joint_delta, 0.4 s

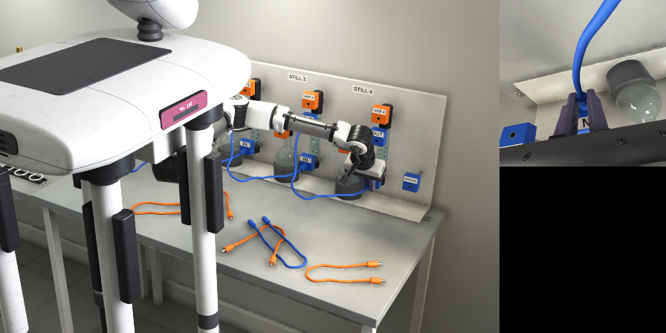R joints -18 89 98 95 -58 -77 -82, 815 -266 104, 50 -1 -86, 2 100 0, 14. Torso joints 678. Base. Camera -819 -816 999, 77 46 -44, 51 -86 1

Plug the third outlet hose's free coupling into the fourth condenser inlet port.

R504498499485502506508486 B500500500
